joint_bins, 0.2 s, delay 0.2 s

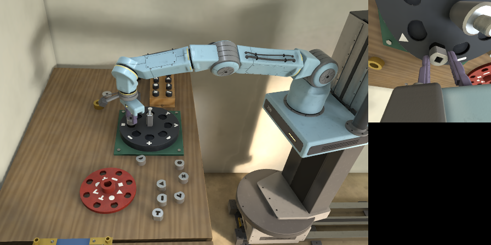R joints -1 74 -29 35 2 89 118, 773 -82 75, 0 -1 -100, -34 94 0, 33. Torso joints 580. Camera 926 880 880, -28 -71 -65, -95 31 7

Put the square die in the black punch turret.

128 130 128 128 129 126 129 0 128
